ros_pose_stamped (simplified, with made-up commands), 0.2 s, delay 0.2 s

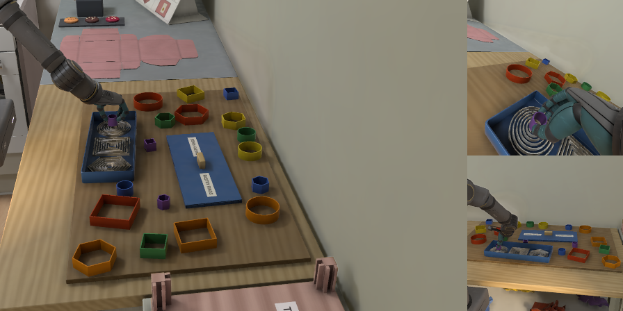R 472 -52 916, -3 36 -93, 99 16 3, 20, tips 13 23 105, 18 57 106, 4 55 105. Base. Camera 515 -1568 1661, 17 85 -50, 98 -18 3
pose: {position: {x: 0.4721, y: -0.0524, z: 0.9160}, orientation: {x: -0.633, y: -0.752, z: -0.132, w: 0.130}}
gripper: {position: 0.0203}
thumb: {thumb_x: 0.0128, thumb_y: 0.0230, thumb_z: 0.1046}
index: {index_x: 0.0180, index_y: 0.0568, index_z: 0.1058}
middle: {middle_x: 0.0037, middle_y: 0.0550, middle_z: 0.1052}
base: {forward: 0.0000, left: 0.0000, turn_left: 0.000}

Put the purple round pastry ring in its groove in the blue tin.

pose: {position: {x: 0.4718, y: -0.0520, z: 0.9050}, orientation: {x: -0.633, y: -0.752, z: -0.132, w: 0.130}}
gripper: {position: 0.0057}
thumb: {thumb_x: 0.0139, thumb_y: 0.0342, thumb_z: 0.1016}
index: {index_x: 0.0174, index_y: 0.0481, index_z: 0.1037}
middle: {middle_x: 0.0032, middle_y: 0.0514, middle_z: 0.1038}
base: {forward: -0.0002, left: 0.0001, turn_left: 0.000}
